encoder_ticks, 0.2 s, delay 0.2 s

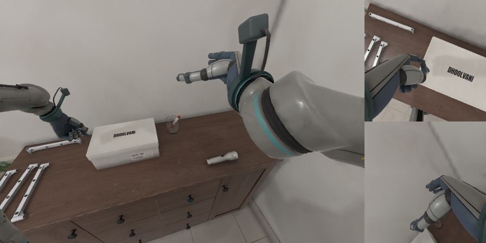R joints 145 46 83 127 40 68 -40, 460 47 519, 49 85 -22, 87 -47 12, 93, tips 15 -10 122, 21 103 119, 4 105 123, -13 105 119, -28 101 98. L joints 159 32 -34 81 24 -73 63, 478 504 196, 12 -74 -67, -16 -68 72, 0, tips 33 -78 94, 29 -110 115, 5 -29 74, -8 -26 69, -19 -29 64. Torso joints 757. Camera 134 18 624, 76 16 -63, 21 -98 0
3693,2575,2995,3498,2504,2825,1590,93,15,-10,122,21,103,119,4,105,123,-13,105,119,-28,101,98,3856,2416,1664,2967,2318,1214,2762,0,33,-78,94,29,-110,115,5,-29,74,-8,-26,69,-19,-29,64,757

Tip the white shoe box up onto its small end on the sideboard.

3692,2574,2995,3497,2504,2824,1590,93,15,-10,122,21,103,119,4,105,123,-13,105,119,-28,101,98,3851,2417,1668,2966,2316,1219,2760,0,32,-78,94,29,-110,115,5,-28,74,-8,-26,69,-18,-29,65,757
